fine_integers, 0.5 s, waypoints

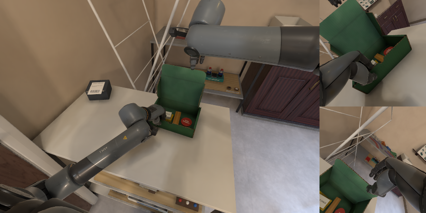R 678 50 1103, 7 -1 -100, 100 4 7, 26, tips 17 26 124, 25 68 125, 6 68 125, -14 68 121. L 538 149 853, 21 -8 -98, -93 30 -22, 0, tips 17 -42 122, 24 -57 126, 6 -54 124, -13 -50 121. Base. Head 17 45. Camera 125 24 1384, 68 21 -70, 29 -96 0
67760,5026,110294,21376,22233,670,2563,1658,2571,12378,2540,6773,12483,560,6795,12453,-1445,6793,12133,53805,14893,85301,-17664,24337,-2788,0,1727,-4249,12247,2440,-5735,12556,560,-5417,12378,-1285,-5023,12106,0,0,0,2988,7817

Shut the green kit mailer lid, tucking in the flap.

67804,6013,107116,20765,22813,683,2274,1654,2687,12380,2548,6605,12433,560,6726,12453,-1457,6630,12131,53651,14881,83916,-17763,24487,-2570,0,1926,-5704,11643,2340,-4289,12007,560,-5030,12186,-1285,-4719,12004,5,0,1,2986,7818
